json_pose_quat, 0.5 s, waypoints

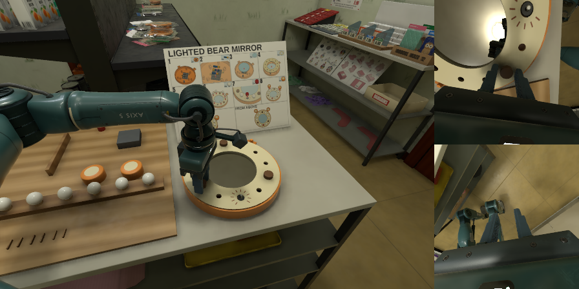R 316 -315 157, 0 0 -100, -6 -100 0, 30. L 426 162 53, 0 0 -100, -100 -2 0, 33. Base. Head 17 39. Camera 111 25 449, 74 23 -63, 30 -96 0
{"right": {"position": [0.316, -0.315, 0.157], "rotation": [0.002, 0.999, -0.032, -0.002], "gripper": 0.030}, "left": {"position": [0.426, 0.162, 0.053], "rotation": [0.002, 0.715, -0.699, -0.001], "gripper": 0.033}, "base": [0.000, 0.000, 0.000], "head": [0.301, 0.682]}

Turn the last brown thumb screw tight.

{"right": {"position": [0.316, -0.316, 0.157]}, "left": {"gripper": 0.022}, "head": [0.299, 0.682]}
